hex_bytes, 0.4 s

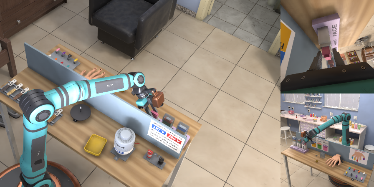R 259 1464 1147, 54 76 -35, 54 0 84, 36. Base. Camera 1583, 10 75 66, 99 -13 0

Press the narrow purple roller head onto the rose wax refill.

7F88107F6800800800C92800800800
